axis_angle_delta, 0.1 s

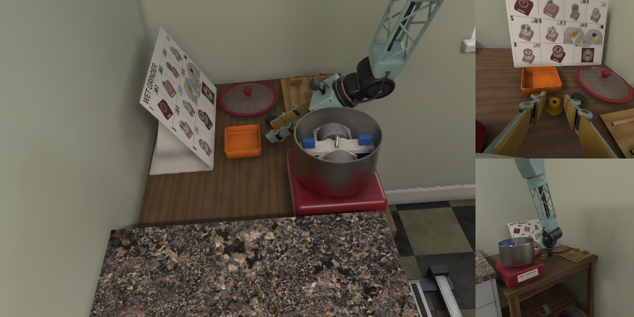R 882 538 35, 23 75 -62, 95 -30 0, 50. Camera -89 592 850, 72 6 -69, -1 -100 -10

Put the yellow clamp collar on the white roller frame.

position: 0.0 0.0 0.0; rotation: -0.78 -0.17 -0.60 0.1; gripper: 1.4
